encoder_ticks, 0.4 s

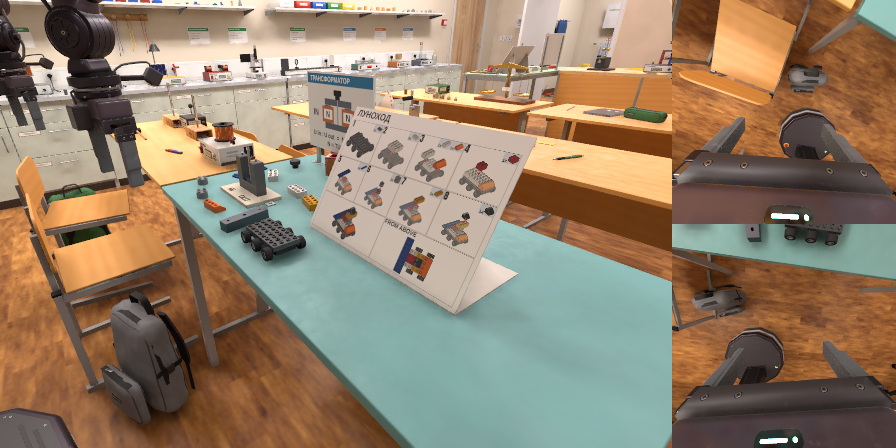R joints 86 59 -106 99 -71 -5 129, 457 -304 211, 0 0 -100, 0 -100 0, 110. L joints 95 57 -118 96 -66 0 -45, 472 318 219, 0 0 -100, 11 -99 0, 110. Torso joints 870. Base. Camera 242 -980 402, 67 60 -44, 66 -75 -2
3026,2715,837,3170,1246,1991,3521,110,3134,2694,707,3144,1294,2050,1539,110,870,0,0,2048

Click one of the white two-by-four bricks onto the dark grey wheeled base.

3026,2723,837,3176,1248,1990,3518,110,3136,2696,709,3156,1291,2045,1547,110,870,-6,-8,2039
